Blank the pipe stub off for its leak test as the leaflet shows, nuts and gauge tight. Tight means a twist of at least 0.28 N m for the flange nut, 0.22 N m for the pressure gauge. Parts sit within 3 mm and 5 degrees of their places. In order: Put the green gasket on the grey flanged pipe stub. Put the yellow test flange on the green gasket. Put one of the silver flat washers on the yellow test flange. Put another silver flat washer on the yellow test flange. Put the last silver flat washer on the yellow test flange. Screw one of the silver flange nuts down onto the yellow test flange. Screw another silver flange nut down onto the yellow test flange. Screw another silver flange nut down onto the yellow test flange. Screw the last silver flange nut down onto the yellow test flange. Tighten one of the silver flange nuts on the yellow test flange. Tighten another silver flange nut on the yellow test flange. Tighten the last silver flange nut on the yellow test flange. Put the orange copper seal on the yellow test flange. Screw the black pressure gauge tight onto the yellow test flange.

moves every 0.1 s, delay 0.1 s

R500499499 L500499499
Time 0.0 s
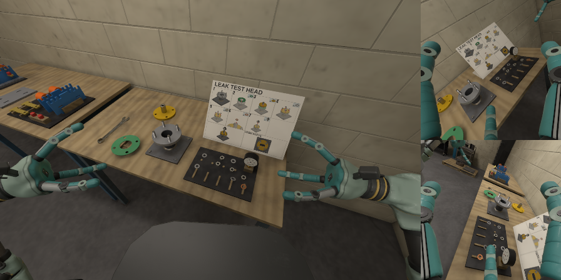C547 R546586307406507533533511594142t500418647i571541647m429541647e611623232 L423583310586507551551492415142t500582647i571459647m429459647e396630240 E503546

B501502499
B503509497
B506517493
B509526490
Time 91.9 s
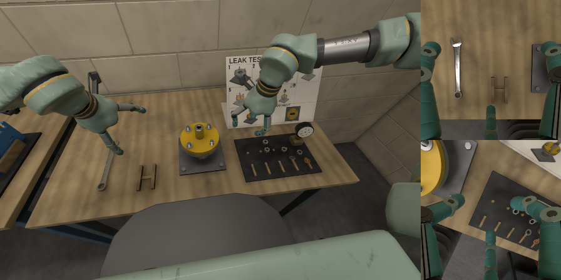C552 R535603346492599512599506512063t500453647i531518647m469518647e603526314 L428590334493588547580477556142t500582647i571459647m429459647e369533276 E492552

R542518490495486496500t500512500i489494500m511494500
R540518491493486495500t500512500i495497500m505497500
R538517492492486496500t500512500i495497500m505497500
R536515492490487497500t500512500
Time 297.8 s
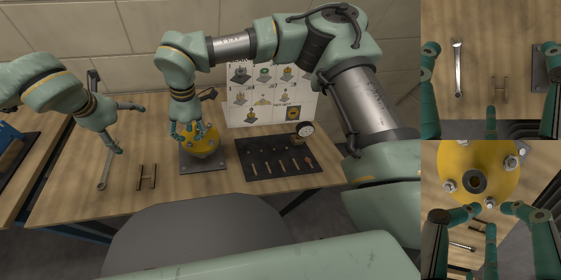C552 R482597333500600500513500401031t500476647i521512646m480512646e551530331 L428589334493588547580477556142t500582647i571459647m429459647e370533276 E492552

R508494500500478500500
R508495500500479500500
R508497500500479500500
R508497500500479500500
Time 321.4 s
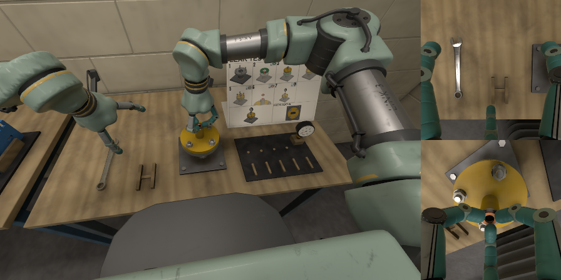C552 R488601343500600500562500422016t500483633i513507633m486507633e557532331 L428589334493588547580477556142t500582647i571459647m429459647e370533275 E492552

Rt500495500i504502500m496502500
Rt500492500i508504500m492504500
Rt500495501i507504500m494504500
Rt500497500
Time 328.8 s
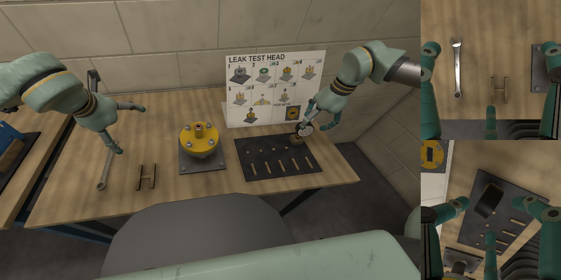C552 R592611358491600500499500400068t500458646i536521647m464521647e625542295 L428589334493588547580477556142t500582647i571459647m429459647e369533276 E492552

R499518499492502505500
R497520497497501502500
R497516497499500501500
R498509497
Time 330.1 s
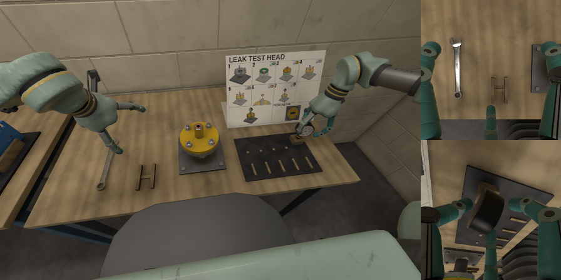C552 R591619357484598490496489401054t500464646i530517647m470518647e623546298 L428589334493588547580477556142t500582647i571459647m429459647e369533276 E492552

Rt500504500i495497500m505497500
Rt500504500i495497500m505497500
Rt500504500i495497500m505497500
Rt500505500i495497500m505497500
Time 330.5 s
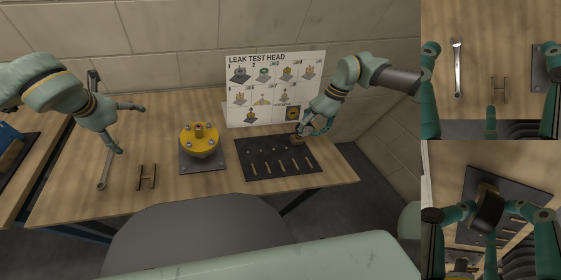C552 R591619357484598490496489401042t500470646i524514647m475514647e623546298 L428589334493588547580477556142t500582647i571459647m429459647e369533276 E492552

Rt500505500i495497500m505497500
Rt500499500i499500500m505497500
Ri500500499m505497499
Rm503498499
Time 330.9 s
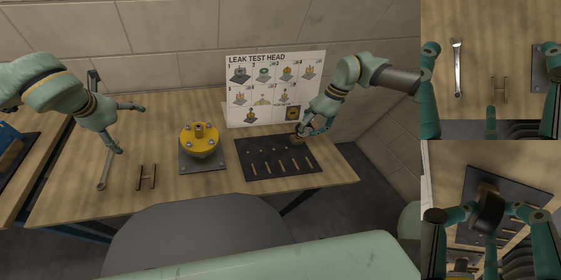C552 R591619358484598490496489401036t500471647i521513648m479513647e623546298 L428589334493588547580477556142t500582647i571459647m429459647e369533276 E492552

Rt500508498i492495497m505496497
Rt500514496i486491494m510493495
Rt500517494i483489492m514490492
Ri488490493
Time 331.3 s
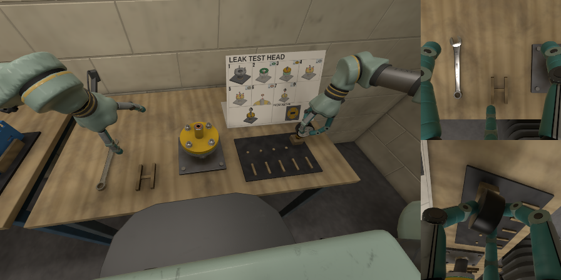C552 R591620357484598490496489401029t500472647i515511645m484511646e623546298 L428589334493588547580477556142t500582647i571459647m429459647e369533276 E492552

Ri492490495m509490494
R499498499t500515495i495490496m506490496
Rm505490496
R499497499
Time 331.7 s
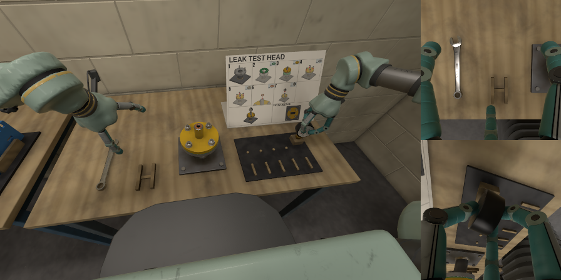C552 R591620358484598490496489401025t500472647i513511644m487510644e623546298 L428589334493588547580477556142t500582647i571459647m429459647e369533276 E492552

R500490499t500515494i495489496m505489496
R500481499
R498467499i496488496m504489496
R492457499501499499500e497480500
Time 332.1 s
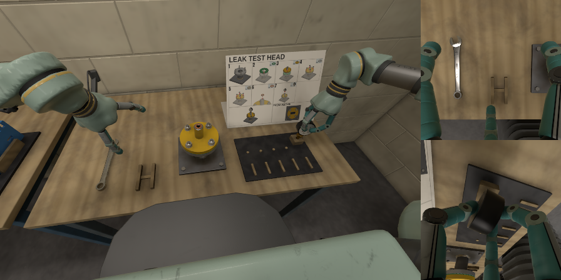C552 R591614358484598490496489401025t500471647i513510644m487509644e623544297 L428589334493588547580477556142t500582647i571459647m429459647e369533275 E492552

R478458497506495498500t500516494i497489496m503489497e498480499
R463466493511489496500
R452474490514486495500
R447477489516485495500i498489496m502489496
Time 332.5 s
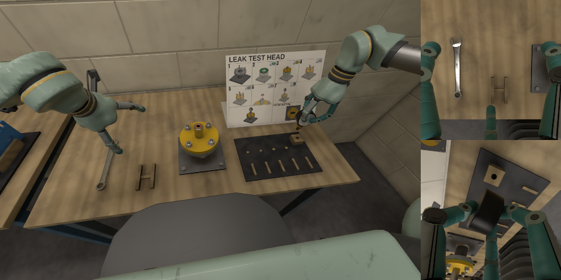C552 R580602356489599499507500400025t500471647i513509644m487509645e623537296 L428589334493588547580477556142t500582647i571459647m429459647e369533276 E492552

R445478490516486496500
R444479489516485496500i498488497m501489497
R442478489515485497500
R441478488514484498500
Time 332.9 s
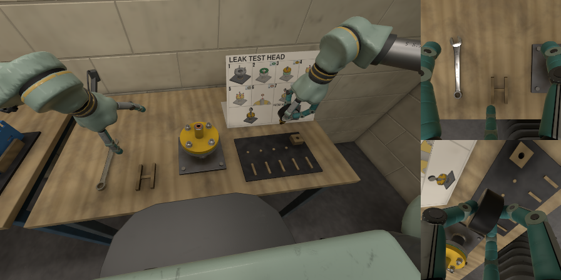C552 R560594353493598518526519405025t500470647i513509645m486509645e620533299 L428589334493588547580477556142t500582647i571459647m429459647e369533276 E492552

R440477489511484499500e474481523
R439477489508484499500t500518493
R439476490504484499500
R439478489500484498500
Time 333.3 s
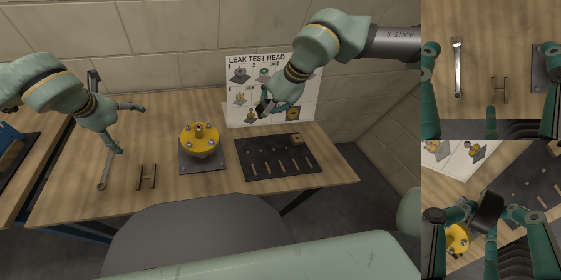C552 R538587350490596527544529415025t500470647i513509645m486509645e610526308 L428590334493588547580477556142t500582647i571459647m429459647e369533276 E492552

R439480490496484497500
R438483490493484496500
R437487490490483495500
R437492490489483494500
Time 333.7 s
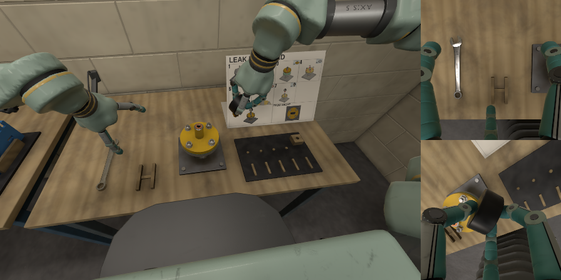C552 R516581346490598518562520424025t500470647i513509645m486509645e590519319 L428590334493588547580477556142t500582647i571459647m429459647e369533276 E492552

R438496491489484493500
R442498491490485493500
R452498492492487494500
R464498493495490496500
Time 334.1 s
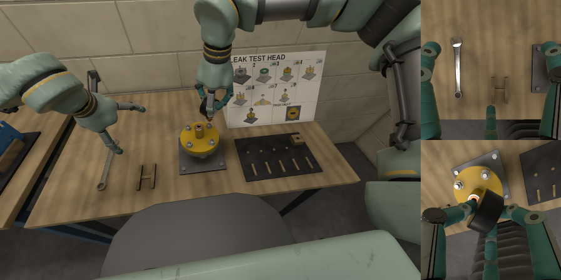C552 R495580343497600503577504436025t500470647i513509645m486509645e565516325 L428590334493588547580477556142t500582647i571459647m429459647e370533275 E492552

R480498496498494498500
hold
hold
hold
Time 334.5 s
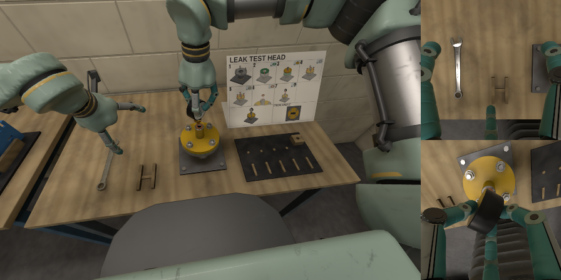C552 R489580342499600501580501441025t500470647i513509645m486509645e559515326 L428590334493588547580477556142t500582647i571459647m429459647e370533276 E492552

hold
hold
hold
R502499499
